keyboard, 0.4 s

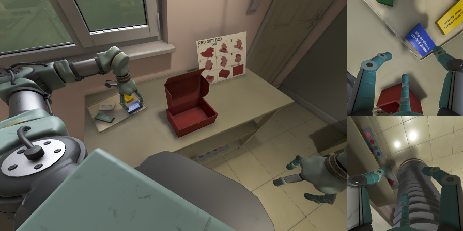R 399 466 83, 0 100 0, -42 0 -91, 85, tips 0 -51 147, 44 25 146, -43 25 146. L -221 484 470, 0 100 0, -44 0 90, 86, tips 0 73 147, 36 -21 152, -34 -20 151. Base. Head 27 52. Camera 595, 0 79 62, 100 0 0

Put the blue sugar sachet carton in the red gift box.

L> a6 f33 w14 q5 x6 index -4 2 -2 middle 3 2 -1
